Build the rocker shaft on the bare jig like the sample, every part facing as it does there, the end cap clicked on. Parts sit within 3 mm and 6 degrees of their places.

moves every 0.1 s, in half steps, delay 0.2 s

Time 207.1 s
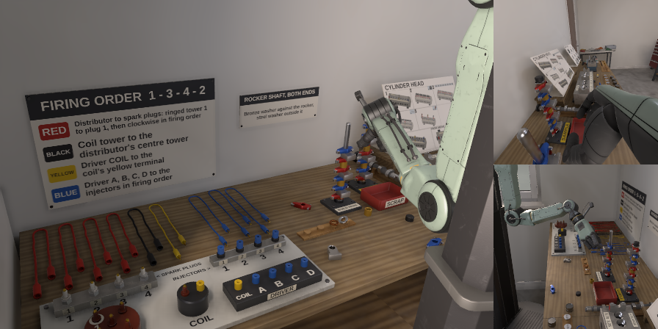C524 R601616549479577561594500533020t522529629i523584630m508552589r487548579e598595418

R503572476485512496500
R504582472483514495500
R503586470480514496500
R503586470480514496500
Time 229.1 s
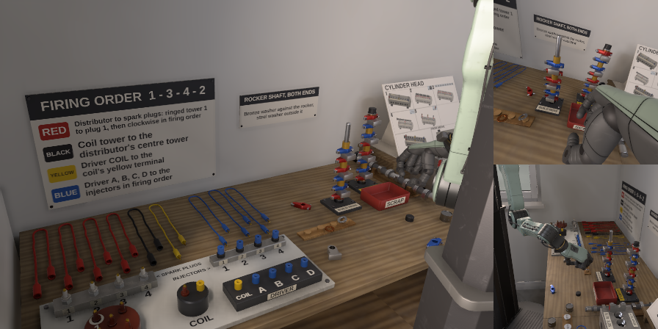C524 R627640525466594492476499597020t522529628i522584630m508553589r487548579e609593431

R552558436499510498500
R551558434499510498500
R549554439499508498500
R543548446499508498500
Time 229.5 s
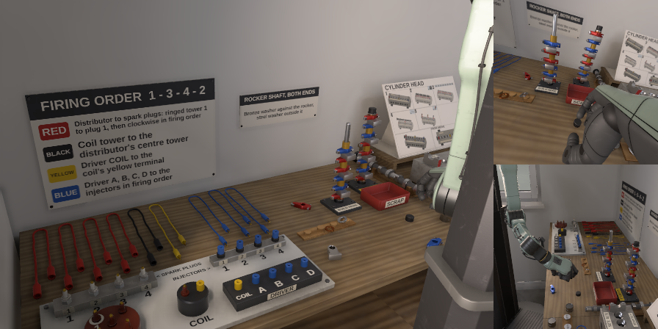C524 R639653511465594495483500599020t522529628i522584630m508553589r487548579e607594425

R533536460499506498500
R520522475
R510510488
R503502497500502500500
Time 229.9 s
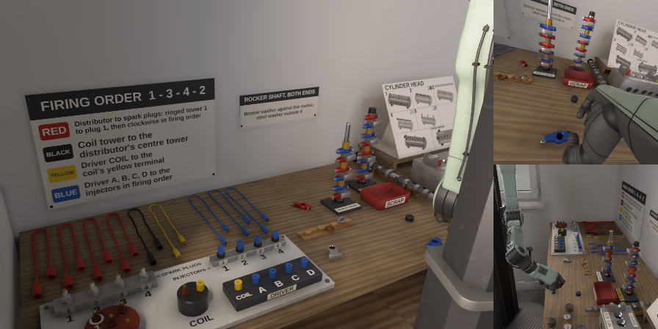C524 R648662501466594497489500599020t522529628i522584630m508553589r487548579e607594423

hold
hold
hold
R485516500
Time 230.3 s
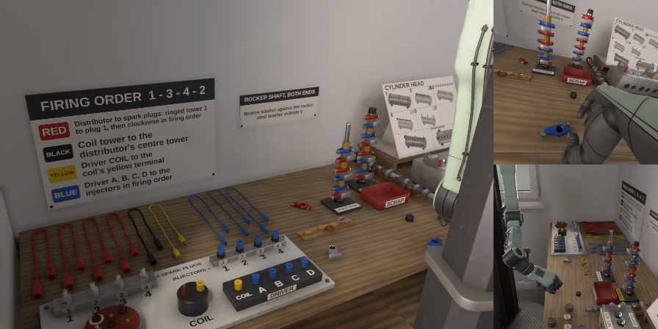C524 R648663500466594497490499599020t522529628i522584630m508553589r487548579e607594423

R471532500498500499500
R465538498
R470536497t500501500i500498500
R478534498t500505500i501495500
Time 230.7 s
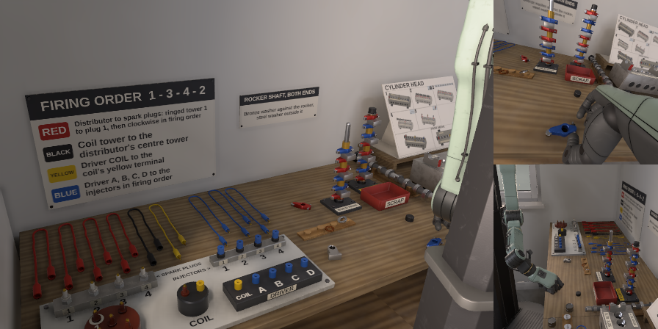C524 R644669500466594496490501599020t522529628i522584630m508553589r487548579e605594422

R488526499
R494516498i501495500
R498504499501502498500i500495500
R500500500t500501500i500495500
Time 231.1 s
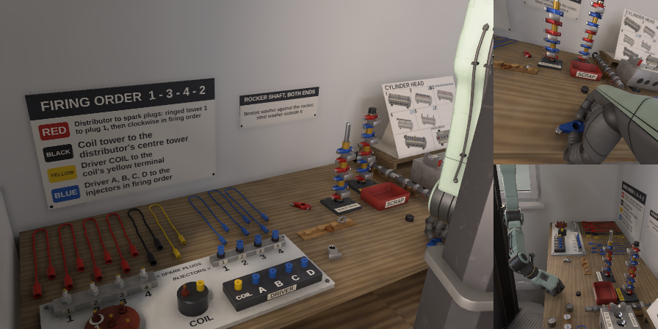C524 R640675499466594496490500599013t522533628i523579630m508553589r487548579e604594421

Rt500502500i500495500
Rt500503500i501495500
Rt500499500i500499500
Rt500502499i500497498m500500499r500501499
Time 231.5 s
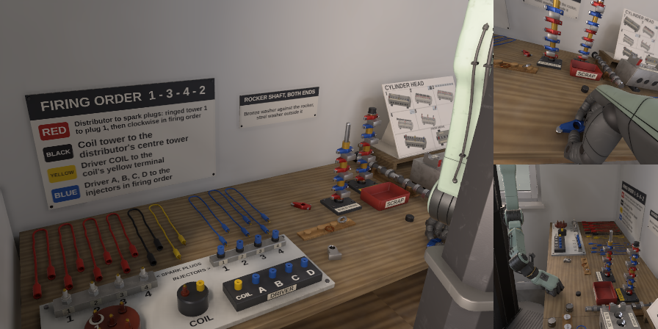C524 R640675499466594497491500600009t522535629i524574631m508553589r487548579e603594421

Rt501505498i501495497m500500496r500500496
R500496500t501507497i501494496
R497472503t500507497i501493497m500500496r500500496
R493446508i501492497m500500496r500500497
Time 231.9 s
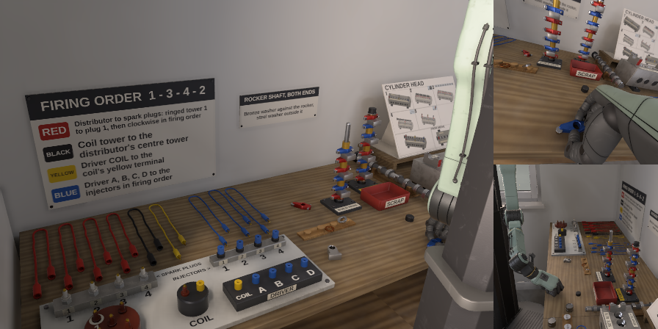C524 R640674499466594496491500600008t523536628i524573630m508553586r487548576e603594421

R481430524m500500496r500500497
R465424540499502502500m500500496r500501497
R456424552m500500496r500501497
R452424557501502502500
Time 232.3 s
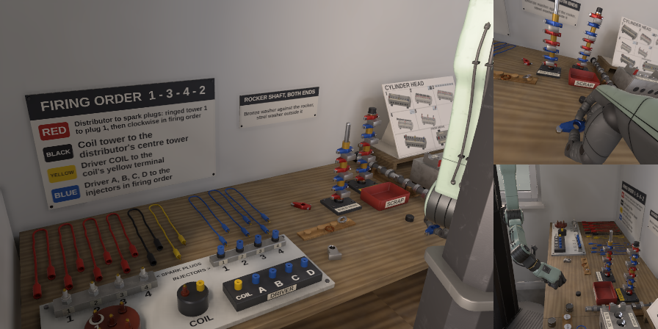C524 R636660504467594496491501600008t523536628i524574631m508553581r487549572e600594419

R452424559502502501500m500500497r500501497
R454424557502502501500
R452422557501502502500m500501498r500501498
R452424559501504502500m500501498r500502498
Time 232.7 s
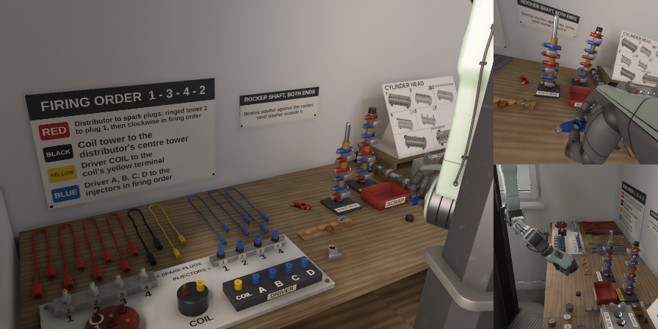C524 R625643517467594497493500600008t523536628i524574631m508553577r487550569e600594420

R452424559
R452426557499502502500
R452426559
R447426560502502501500
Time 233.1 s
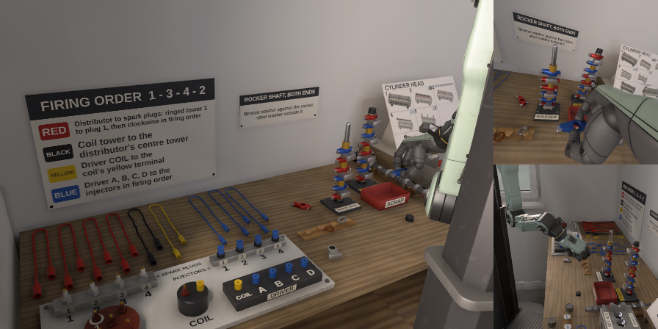C524 R614626530466594498495501600008t523536628i524574631m508554575r486552567e603594426

R443430558502502501500
R439434557
R435436558
R432442555499502502500
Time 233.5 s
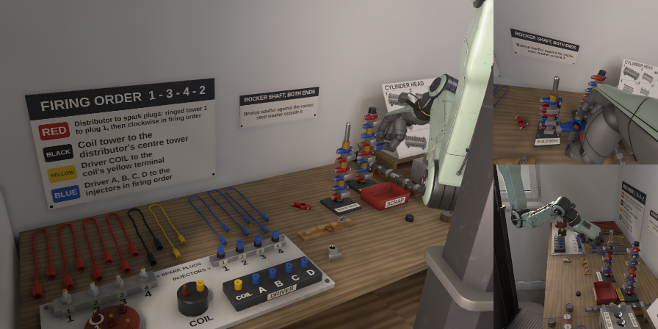C524 R602611543466594498496500600008t523536628i524574631m508554575r486552567e604592438

R430450553
R432456547502500501500
R449468533
R467482520
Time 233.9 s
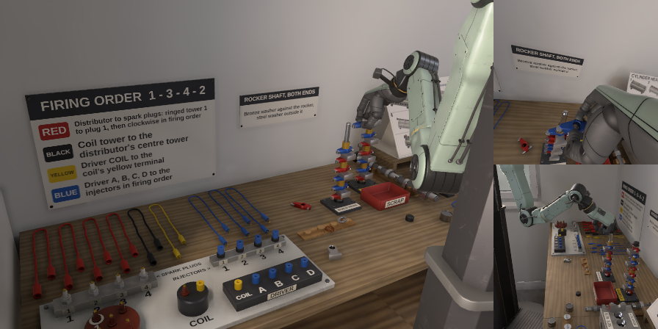C524 R587599555466594498497501600008t523536628i524574631m508554575r486552567e602589451

R485492510
hold
hold
hold
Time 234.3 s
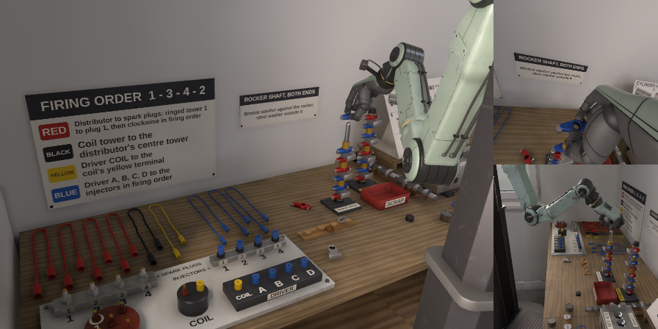C524 R582597557466594499497500600008t523536628i524574631m508554575r486552567e601587454

hold
R499512498500498500500
R499522498501496498500
R500526500501496498500
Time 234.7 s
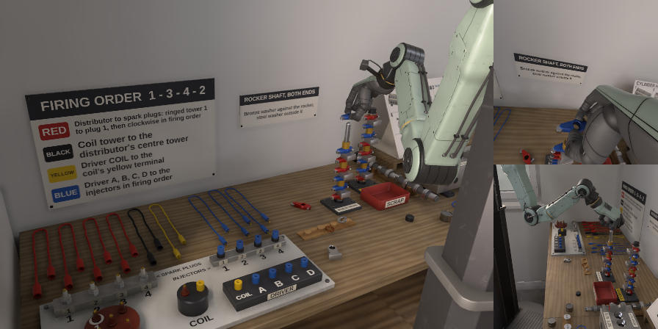C524 R582598557466594499496500600008t523536628i524574631m508554575r486552567e601588453

R500524500
R500526500
R501532498
R501544498
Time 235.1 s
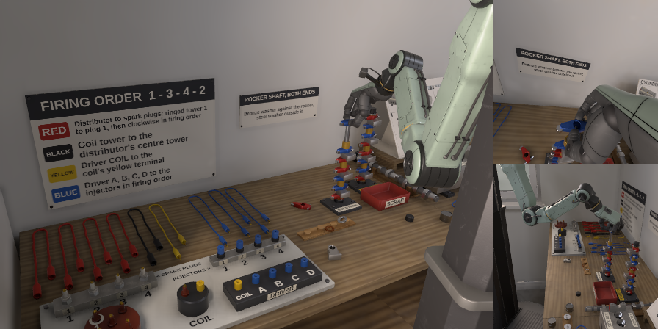C524 R582604557467594498494500600008t522537628i524574631m508554575r486552567e601588451

R501554498t500504499i501493497
R501548498t500501500i500498499
R501534498t500499500i500501500
R501518498
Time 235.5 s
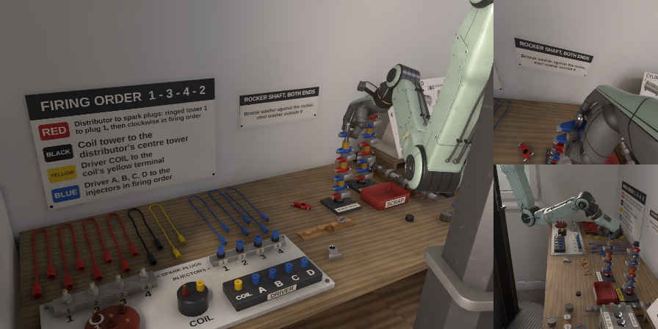C524 R582614557467594498494500600009t522536629i524574631m508554575r486552567e601590448

R501506498t500499500
Rt500499500i500501500
Rt500497500i499503500
Rt500493501i499508499m500499504r500498504
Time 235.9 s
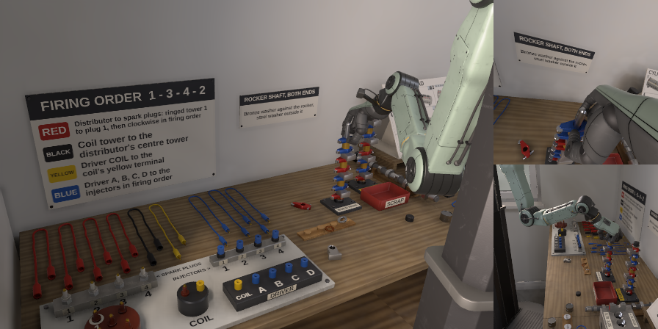C524 R582616557467594498494500600011t522535629i523576631m508554575r486552567e600590447

Rt500493500i499510499m500499507r500497507
R500498500i499506499m500500507r500497508
Rt500499500m500500507r500499507
R500496500i500499500m500500507r500499505
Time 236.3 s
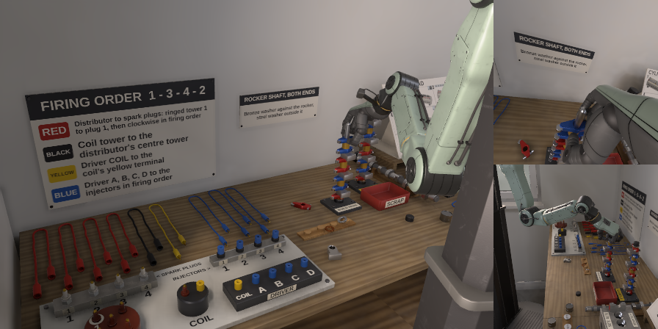C524 R582616557467594498494500600022t522528629i522585630m508553582r487549573e600590447

R506478502r500500504
R516460501m500500504
R535462500
R552474499500502500500
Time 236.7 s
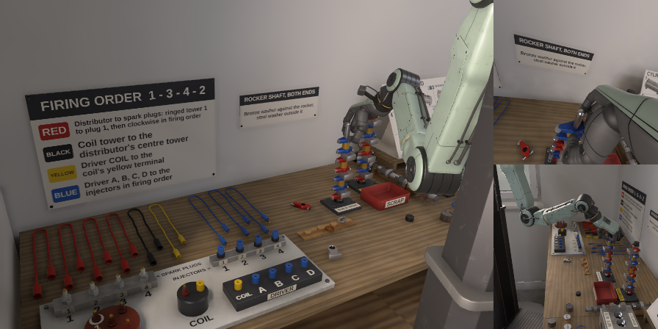C524 R584611557467594498494500600022t522528629i522585630m508553589r487548579e601589448

R548478487500508500500
R530480469498516499500
R502488451498524499500
R476498439500530500500
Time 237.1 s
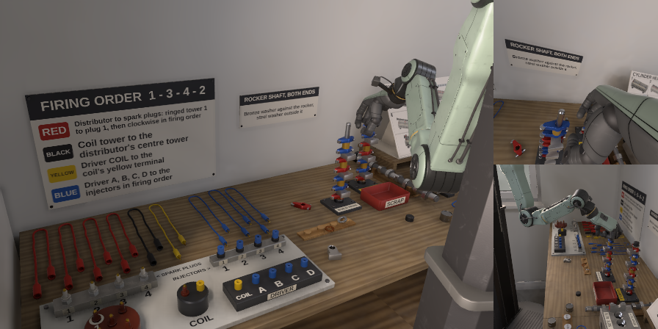C524 R593606554467594500501500600022t522528629i522585630m508553590r487549579e603590447

R460508430500534500500
R451516425500534500500
R447520424500536500500
R445524425500536500500
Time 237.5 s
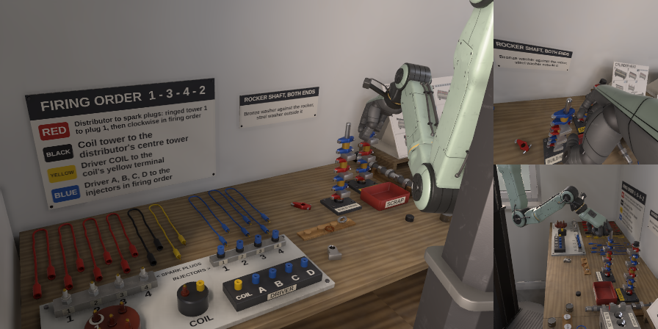C524 R586607540468594509526500597022t522528629i522585630m508553590r487549579e598594427

R448526429498534501500
R455526433498532501500
R458532436499532502500
R462538437499532502500
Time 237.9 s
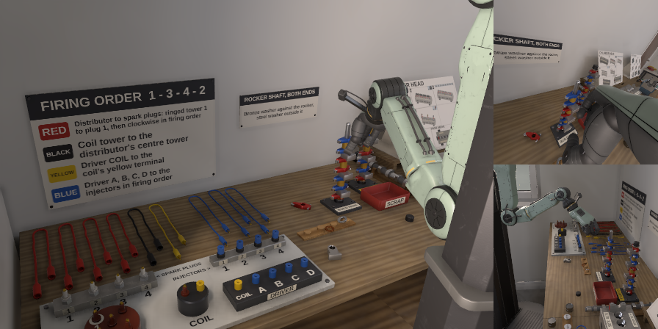C524 R575613524472594517551500586022t522528629i522585630m508553590r487549579e600594410

R467544436499532502500
R472552433499534502500
R474560432498536499500
R479564436498536501500
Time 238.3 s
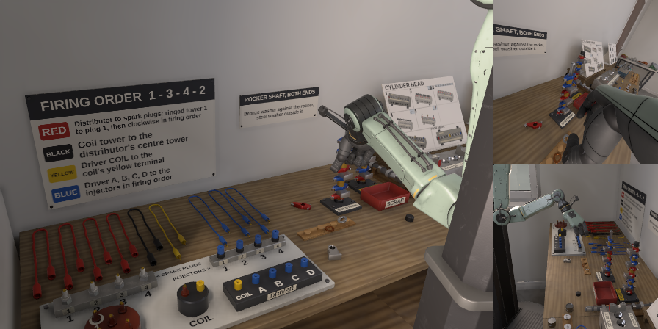C524 R568622509476594525571499570022t522528629i522585630m508553590r487549579e608593402

R485572437498536501500
R489578436498536501500
R493582438498536501500
R495584438498538501500
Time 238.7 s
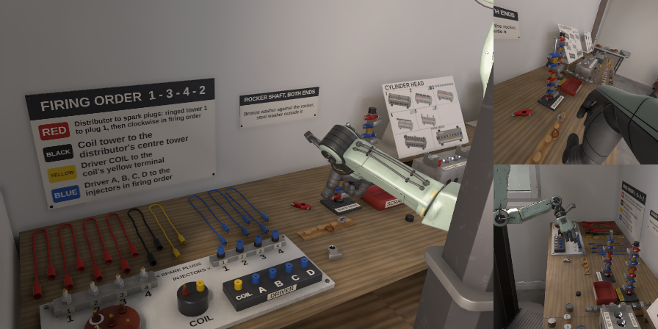C524 R564637495484594531588499548022t522528629i522585630m508553590r487549579e613592403

R497582441498536501500
R496580443496534501500
R497566453496528501500
R497546468496520501500
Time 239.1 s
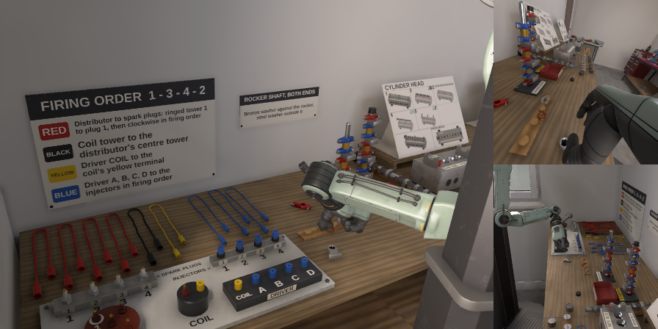C524 R564655482493593535597499522022t522528629i522585630m508553590r487549579e613593408

R499528481496512501500
hold
hold
R500500500
